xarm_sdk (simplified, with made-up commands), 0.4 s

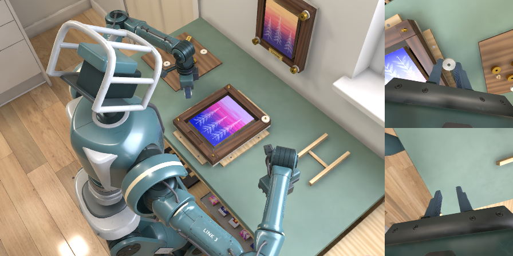R 365 -328 122, 0 1 -100, 100 2 0, 33. L 356 210 78, -1 0 -100, 44 90 0, 28. Base. Camera -62 -739 1261, 24 54 -81, 87 -49 -7
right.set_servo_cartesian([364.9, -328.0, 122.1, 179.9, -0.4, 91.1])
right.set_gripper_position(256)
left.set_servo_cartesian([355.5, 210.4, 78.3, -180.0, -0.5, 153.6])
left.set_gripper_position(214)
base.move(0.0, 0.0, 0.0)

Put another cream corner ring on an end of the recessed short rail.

right.set_servo_cartesian([365.1, -328.1, 122.3, 179.9, -0.5, 91.1])
left.set_servo_cartesian([331.9, 93.4, 77.5, -179.7, -0.4, 136.1])
left.set_gripper_position(149)
base.move(0.0, -0.2, 0.0)
